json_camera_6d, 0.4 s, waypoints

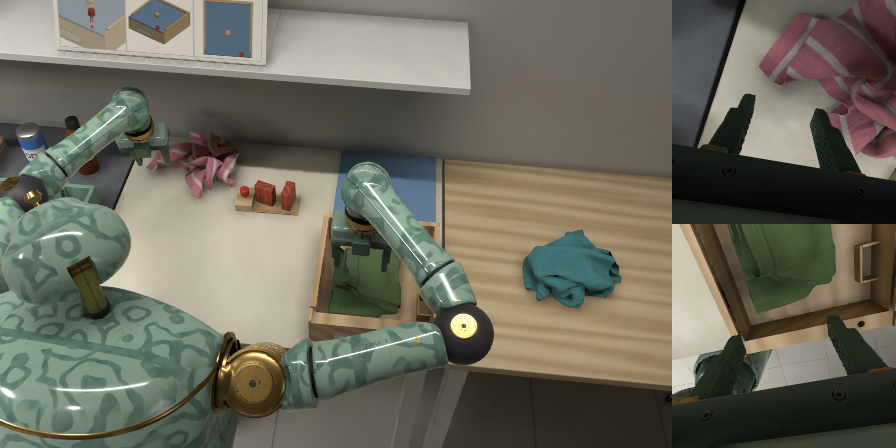R 47 73 1287, -2 64 77, 99 10 -6, 80. L -440 -156 1617, -1 43 90, 100 -7 4, 55. Base. Camera 1213, 2 -64 -77
{"right": {"position": [0.047, 0.073, 1.287], "rotation": [0.111, -0.762, 0.638, 0.994, 0.096, -0.058], "gripper": 0.080}, "left": {"position": [-0.440, -0.156, 1.617], "rotation": [-0.080, -0.900, 0.428, 0.997, -0.069, 0.040], "gripper": 0.055}, "base": [0.000, 0.000, 0.000]}

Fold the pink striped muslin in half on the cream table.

{"right": {"position": [0.047, 0.072, 1.287], "rotation": [0.110, -0.760, 0.640, 0.994, 0.098, -0.055], "gripper": 0.080}, "left": {"position": [-0.468, -0.162, 1.629], "rotation": [-0.147, -0.896, 0.420, 0.989, -0.130, 0.068], "gripper": 0.055}, "base": [0.000, 0.000, 0.000]}
